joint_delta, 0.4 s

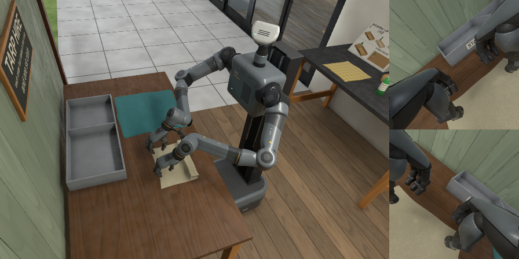R joints 57 28 -68 92 27 -76 81, 623 28 54, 0 5 -100, 100 -6 0, 37, tips 17 20 124, 26 73 125, 6 75 125, -15 72 121. L joints 36 50 -44 102 41 -61 41, 637 169 56, -2 -6 -100, -98 21 1, 36, tips 17 -20 123, 26 -72 125, 6 -73 125, -15 -73 121. Torso joints 623. Base. Camera 932 947 1129, -36 -63 -69, -90 44 7

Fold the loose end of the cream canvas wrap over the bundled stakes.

R485490471468476540518493t500501500i500499500m500497500r500499500 L479481482471467538501498t500499501i500500500m500501500r500501500 T501 B500500500
